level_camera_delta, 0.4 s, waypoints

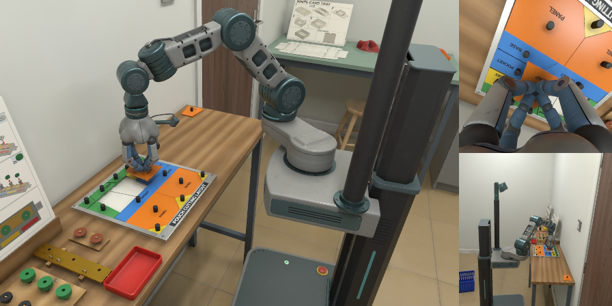R -228 569 844, 0 100 1, -61 1 -79, 7, tips 0 -12 156, 12 0 157, 0 14 157, -14 0 156. Base. Camera 634, 2 53 85, 100 -3 0

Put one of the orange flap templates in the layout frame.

R451508419500500501493t500511493i480500487m500480487r519500488 B500500500
